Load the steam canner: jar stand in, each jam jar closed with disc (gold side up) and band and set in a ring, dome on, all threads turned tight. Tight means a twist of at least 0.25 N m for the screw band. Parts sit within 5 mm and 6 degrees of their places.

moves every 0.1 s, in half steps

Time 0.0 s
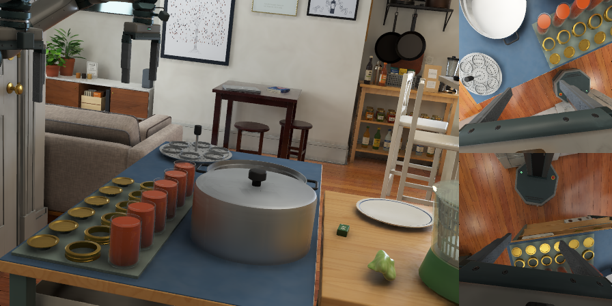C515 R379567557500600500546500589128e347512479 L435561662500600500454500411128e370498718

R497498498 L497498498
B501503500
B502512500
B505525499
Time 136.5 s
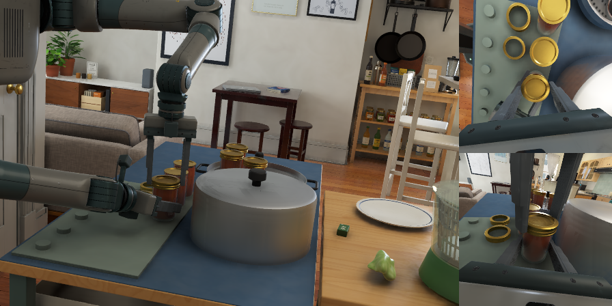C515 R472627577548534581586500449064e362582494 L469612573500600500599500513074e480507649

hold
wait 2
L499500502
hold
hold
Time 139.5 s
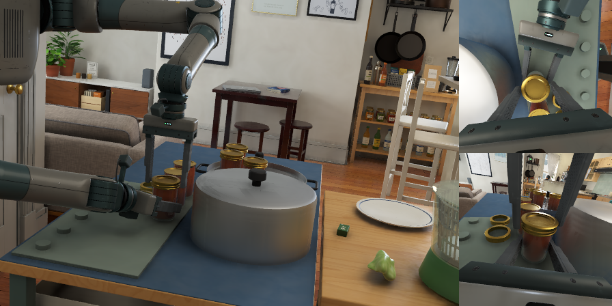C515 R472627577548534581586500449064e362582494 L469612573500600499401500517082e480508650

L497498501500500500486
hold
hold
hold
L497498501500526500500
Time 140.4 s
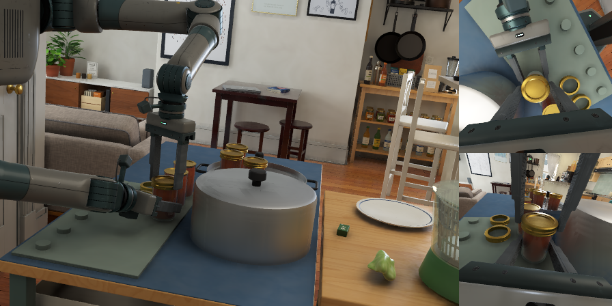C515 R472627577548534581586500449064e362582494 L469613573500600500427500568073e480508650

L497500501500650500500
L497500501500650500500e499498493
L497500501500650500500
L497500501500650500500
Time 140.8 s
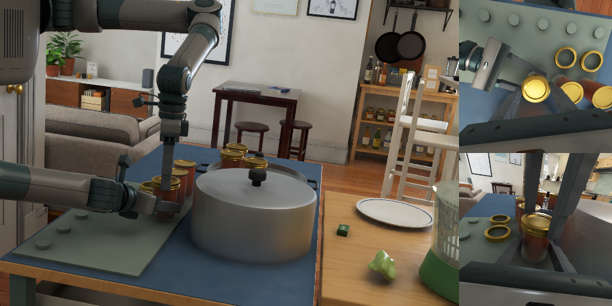C515 R472627577548534581586500449064e362582494 L469613573500600500501500600073e480507649

L497500501498650499500e499500493
L497500501498650499500
L497500501498652499500
L497500501500652500500e499500493
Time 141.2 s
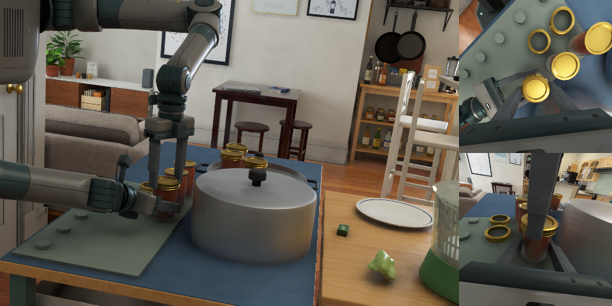C515 R472627577548534581586500449064e362582494 L469613573500600500574500567073e480507649

L497500501500652500500
L497498501500626500500
L498498499500584500500
L498498499500544500500
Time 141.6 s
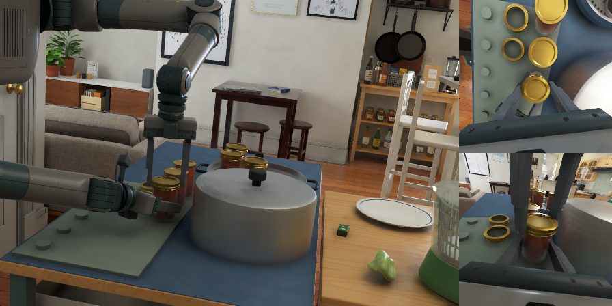C515 R472627577549534580585500448063e361582494 L469613574500600500599500511073e480507649

hold
hold
hold
hold
R495498502500494500522 L497498501500504500490
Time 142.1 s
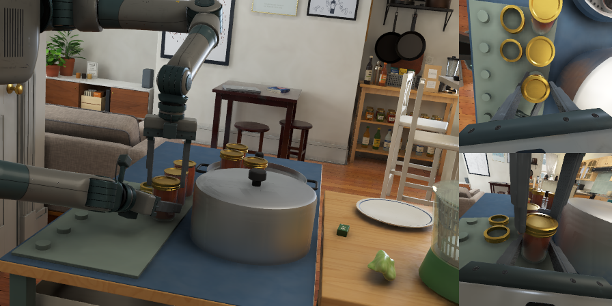C515 R472627577550534580585500447063e361582494 L469613573500600500600500508073e480507649

hold
hold
hold
hold
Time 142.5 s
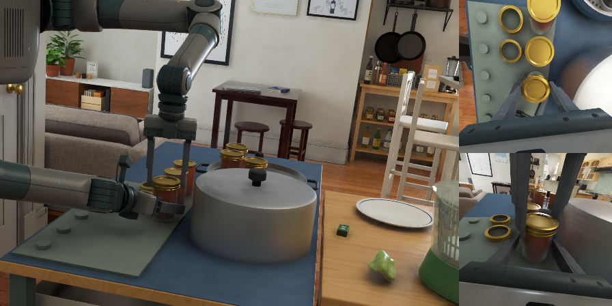C515 R471627577548534581586500449085e362582494 L470613573500600500600500506073e480507649

L496496500
L496490500
L496478500500498500500
L498462499500496500500
R497496501 L498434499500488500500e496462503
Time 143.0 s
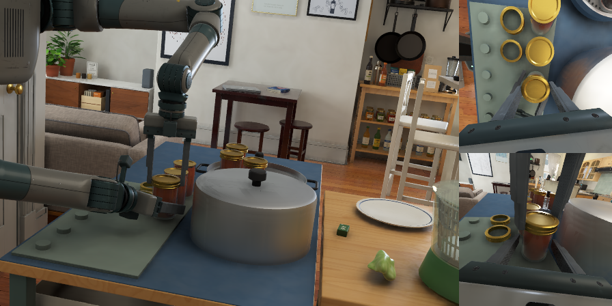C515 R472627577547534581586500449085e362581494 L469611573500600500600500507073e480506649

L497408501500480500500e495446513
L498384503500472500500e492434518
L503370511500462500500e491430529
R491498500 L515366527501452498500e488428546
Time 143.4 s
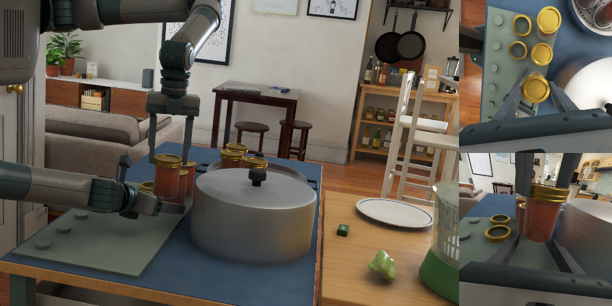C515 R472627577547534581586500449085e362582494 L470596574499600500598501520073e479496653

R486498501 L530370549501440498500e487436568
R470498504 L548386577500432500500e484446590
R458498506 L563404600500426500500e481458611
R453498506 L574424617500424500500e479474619
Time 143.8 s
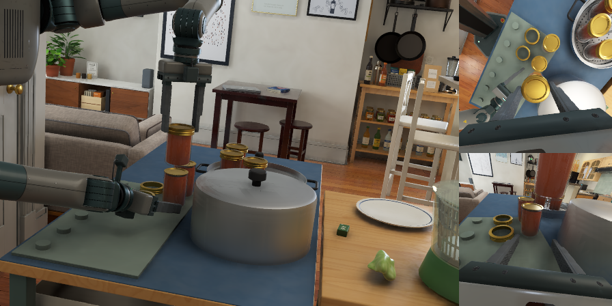C515 R468627577547534581586500449085e360582492 L477577584500600500585500553073e476487666

R459498504 L580440627500424500500e475488626
L584454632501424498500e474500621
R486498501 L587466636500424500500e470508614
R493496501500500500500 L588474638501422498500e469516609
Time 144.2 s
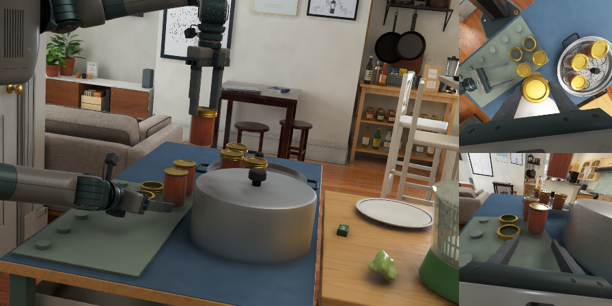C515 R463627578548534581586500449085e356582489 L490569605500600499556501583073e472486687

L589480639500422500500e469518597
R496496500 L589486639503422499500e469522588
L588490638503424499500e470524577
L588498638503424499500e474528568
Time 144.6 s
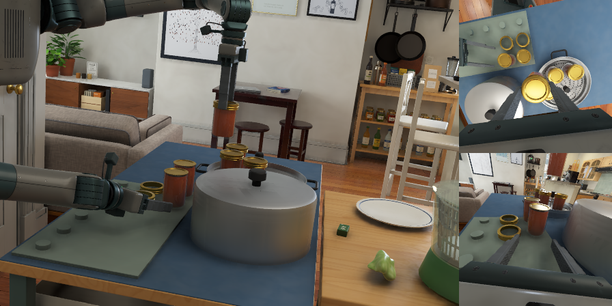C515 R463627578548534581586500449085e356582489 L503567624499600499521501598073e466489703

L588502637501424498500e476540562
L589508639501422498500
L589512639501422498500
L588520638500422500500
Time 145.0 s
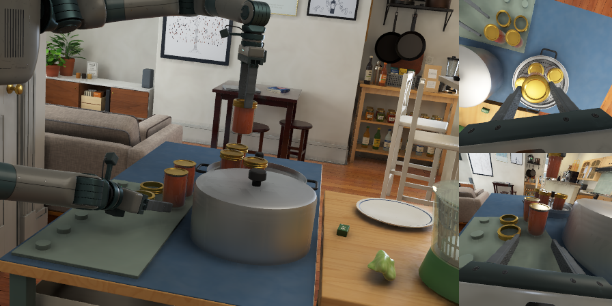C515 R463627578548534581586500449085e356582489 L519569649500600499474501596073e462495713

L585528635501424498500
L581540626503426499500e499522506
L572548614503430499500e504520497
L555548586503444499500e509516489
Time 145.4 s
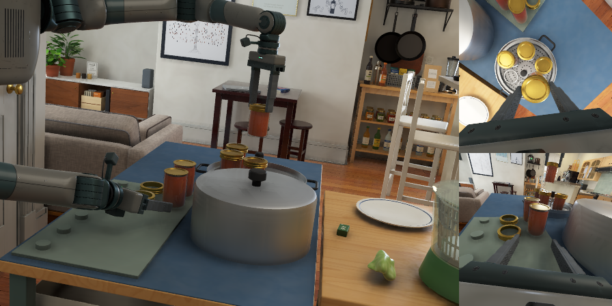C515 R463627578548534581586500449085e356582489 L532575670499600499437500578073e461500716

L537540557501460498500e512514486
L518524529501476498500
hold
hold
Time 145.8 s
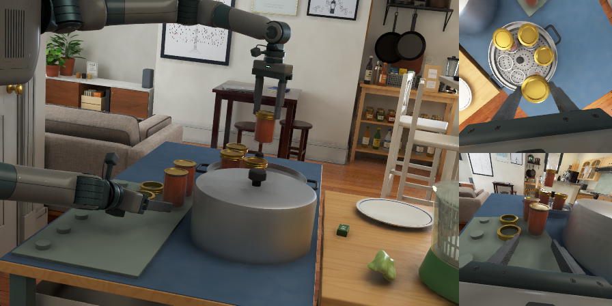C515 R463627578548534581586500449085e356582489 L537581677499600499424500565073e461501716

hold
hold
L497494501
L497496501
L496508500
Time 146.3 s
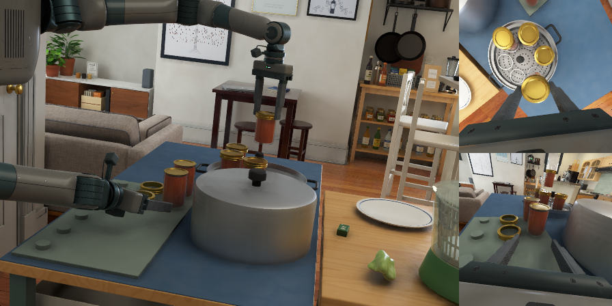C515 R463627578548534581586500449085e356582489 L538581677500600499423500564073e461502716

L497526498
L495556497
L497582498e512538486
L497600498
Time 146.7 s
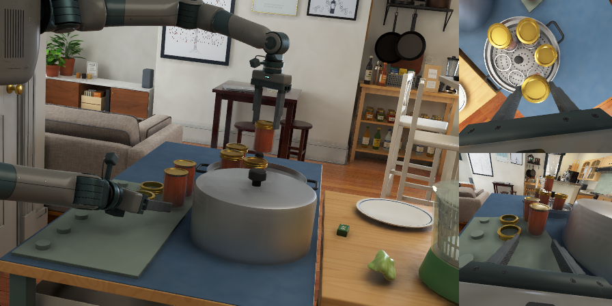C515 R463627578548534581586500449085e356582489 L538591677500600499424500564073e462504715

L496604500
L496592500
L496574500
L496548500
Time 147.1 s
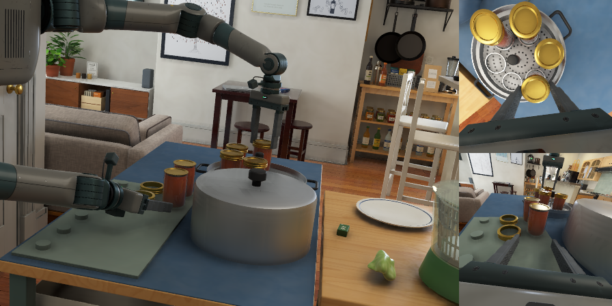C515 R463627578548534581586500449085e356582489 L538607677500600499424500564073e464511713

L496528500
L497510498501500498500
L496504500501500498513
hold
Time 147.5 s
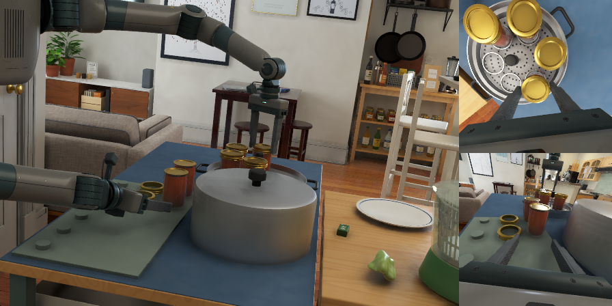C515 R463627578548534581586500449085e356582489 L538609677500600500424500564086e465512712

L496500500500500500500
hold
hold
hold
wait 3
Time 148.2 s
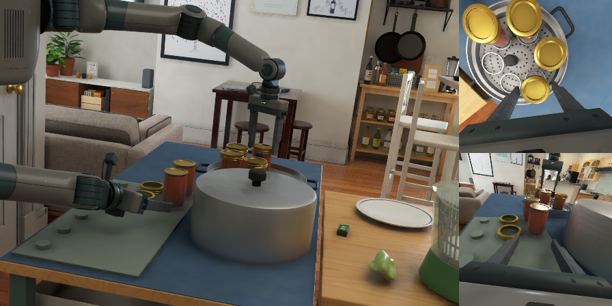C515 R463627578548534581586500449085e356582489 L537610677500600500424500564086e465513712

L496494500
hold
hold
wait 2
L493480496
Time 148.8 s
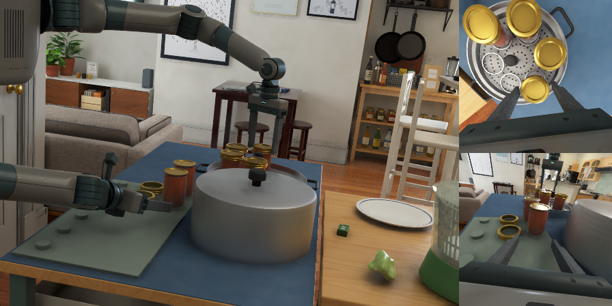C515 R463627578548534581586500449085e356582489 L537609677500600500424500564086e464513712

L487462490500498500500
L469438473500490500500e490474513
L445426455500478500500e486470522
L420428434500454500500e481468526
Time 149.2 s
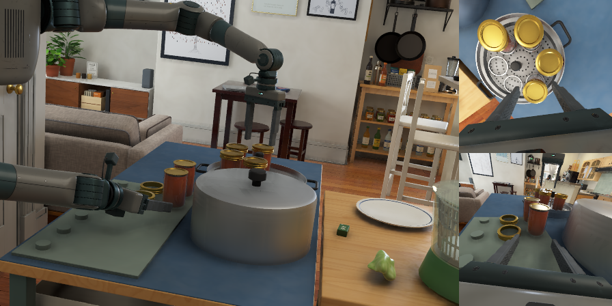C515 R463627578548534581586500449085e356582489 L533601672500600500419500559086e463509715

L400440417500432500500
L390456411501412503500
L388468405501402503500
L388476405501398503500
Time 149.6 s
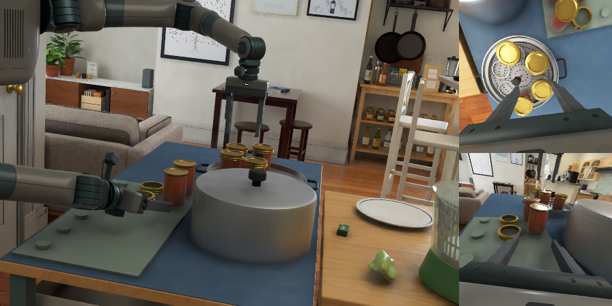C515 R463627578548534581586500449085e356582489 L516594658501600500401501516086e459506719

L388484405499396502500e507484488
L387488407499396502500
L387492407499396502500
L385494406499396502500
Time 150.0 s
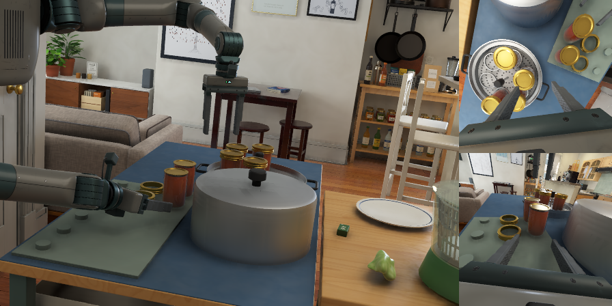C515 R463627578548534581586500449085e356582489 L502592645501600500406501467086e460504718

R498498499 L388498405499396502500
L390502406499398502500e533482445
L392506407498398503500
L391510409498400503500
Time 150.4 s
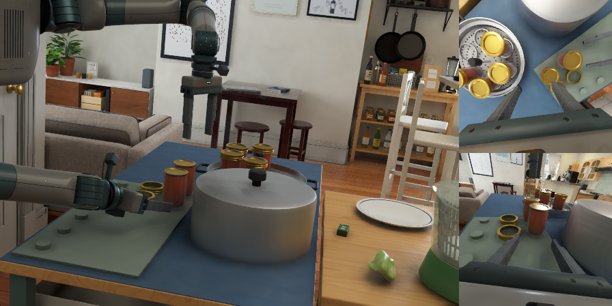C515 R463627578548534581586500449085e356582489 L483592628501600500444501417086e465502710

L392512410499400502500
L392518410499400502500e543492407
L394524411499400502500e543496395
L398534413499398502500e542512393
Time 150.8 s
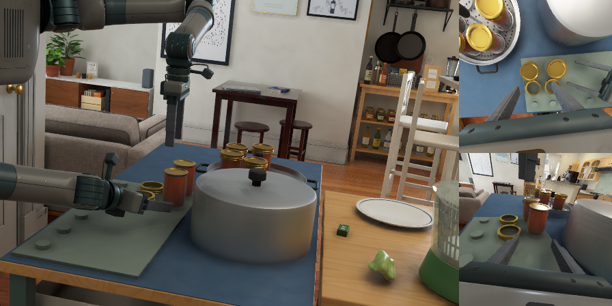C515 R463627578548534581586500449085e356582489 L469595616501600501488501401086e472500696

L400552417499396502500e539548389
L408572423497398501500
L426598440497414501500
L448616457497436501500
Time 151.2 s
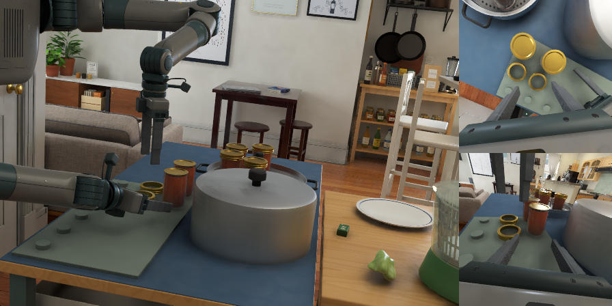C515 R463627578548534581586500449085e356582489 L453608602500600501546500411086e478508679

L472606477497460501500
L485584489
L492550498
hold
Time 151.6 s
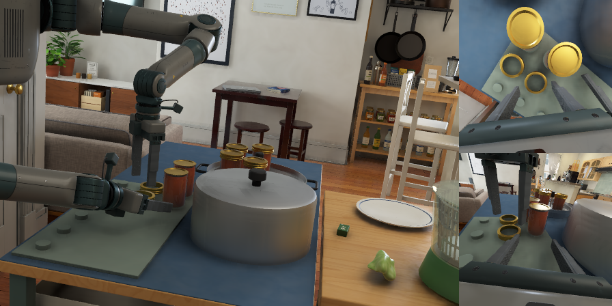C515 R463627578548534581586500449085e356581489 L451621600500600500557500418086e479519673

hold
hold
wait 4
L498498499
L500500500
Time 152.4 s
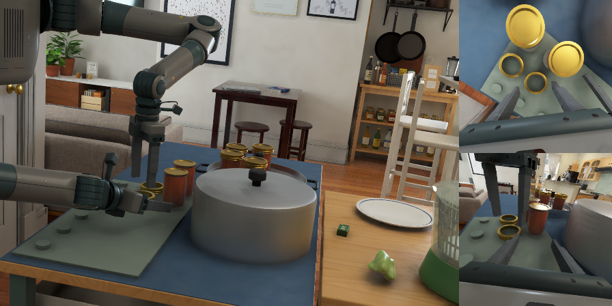C515 R463627578548534581586500449085e356582489 L451622600500600499557500418086e479520673

hold
hold
L497498501
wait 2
L497510498
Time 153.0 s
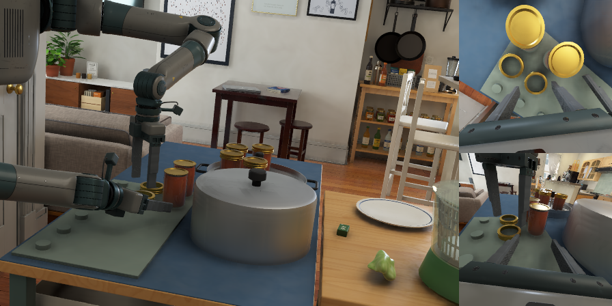C515 R463627578548534581586500449085e356582489 L451622601500600499557500418086e479520674

L495526497e501514482
L495546497e500524475
L496560495
L497556496501500498500
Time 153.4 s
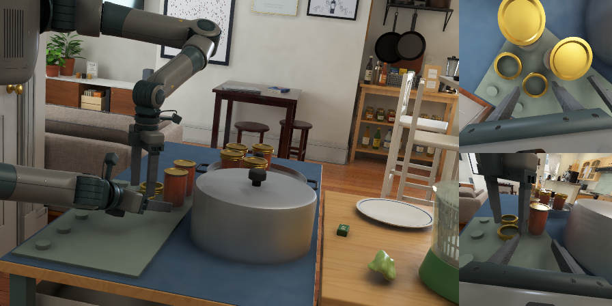C515 R463627578548534581586500449085e356582489 L451629600500600500557500418086e479523671

L496544500
L498524499
L497510501500500500500
hold
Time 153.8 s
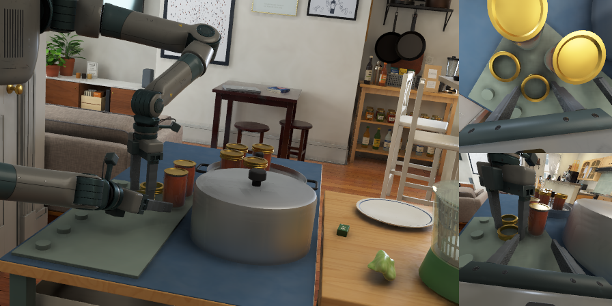C515 R463627578548534581586500449085e356582489 L451634600500600500557500418086e479527670

hold
hold
L497498498500500500482
hold
hold
